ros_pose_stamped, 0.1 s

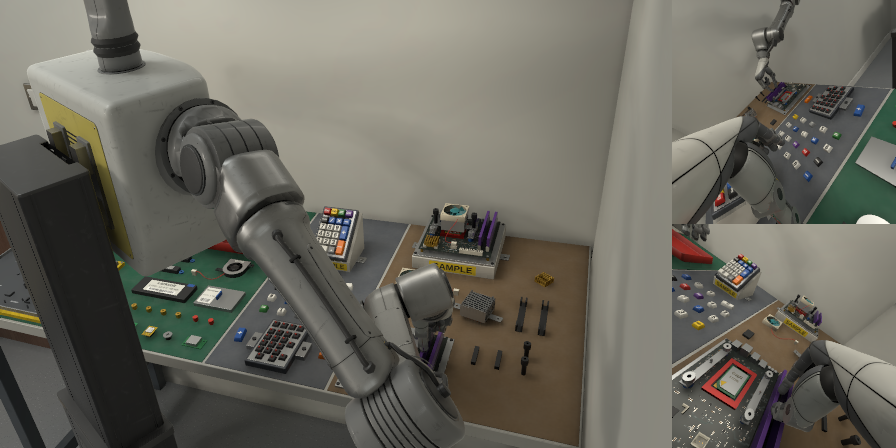R 393 -288 67, 0 5 -100, 88 47 2, 5, tips 16 35 134, 17 66 136, 6 47 80, -11 44 71. L 378 192 133, 0 0 -100, -14 99 0, 104, tips 9 10 133, 25 -112 135, 7 -113 135, -11 -113 131. Base. Camera -307 -903 880, 54 67 -51, 75 -66 -7
right_pose: {position: {x: 0.3928, y: -0.2877, z: 0.0674}, orientation: {x: -0.516, y: -0.856, z: -0.022, w: 0.016}}
right_gripper: {position: 0.0050}
right_thumb: {thumb_x: 0.0160, thumb_y: 0.0351, thumb_z: 0.1341}
right_index: {index_x: 0.0169, index_y: 0.0661, index_z: 0.1358}
right_middle: {middle_x: 0.0063, middle_y: 0.0465, middle_z: 0.0798}
right_ring: {ring_x: -0.0107, ring_y: 0.0436, ring_z: 0.0708}
left_pose: {position: {x: 0.3777, y: 0.1923, z: 0.1325}, orientation: {x: -0.070, y: 0.998, z: -0.002, w: 0.002}}
left_gripper: {position: 0.1037}
left_thumb: {thumb_x: 0.0088, thumb_y: 0.0099, thumb_z: 0.1331}
left_index: {index_x: 0.0249, index_y: -0.1125, index_z: 0.1348}
left_middle: {middle_x: 0.0065, middle_y: -0.1126, middle_z: 0.1353}
left_ring: {ring_x: -0.0113, ring_y: -0.1132, ring_z: 0.1313}
base: {forward: 0.0000, left: 0.0000, turn_left: 0.000}

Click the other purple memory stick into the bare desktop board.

right_pose: {position: {x: 0.3934, y: -0.2880, z: 0.0670}, orientation: {x: -0.517, y: -0.856, z: -0.025, w: 0.014}}
right_gripper: {position: 0.0046}
right_thumb: {thumb_x: 0.0161, thumb_y: 0.0353, thumb_z: 0.1344}
right_index: {index_x: 0.0165, index_y: 0.0657, index_z: 0.1350}
right_middle: {middle_x: 0.0062, middle_y: 0.0466, middle_z: 0.0800}
right_ring: {ring_x: -0.0112, ring_y: 0.0436, ring_z: 0.0707}
left_pose: {position: {x: 0.3786, y: 0.1919, z: 0.1329}, orientation: {x: -0.070, y: 0.998, z: -0.002, w: 0.001}}
